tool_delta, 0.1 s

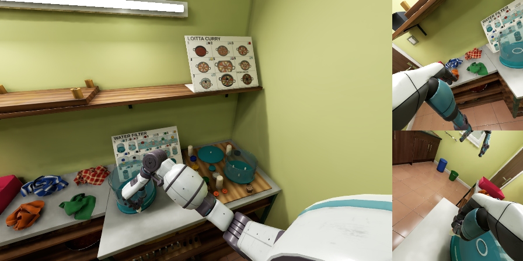R -277 648 402, -1 100 1, -92 -1 -39, 0, tips 22 54 152, 33 63 154, 9 60 150. L -588 477 132, 0 100 0, 55 0 -84, 119, tips 21 13 152, 30 -130 154, 6 -130 154. Base. Head -33 31. Camera 761, 0 51 86, 100 0 0

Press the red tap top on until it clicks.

R500499500500502500500t503529486i496485493m498492497 L500497498500500500500 B500500500
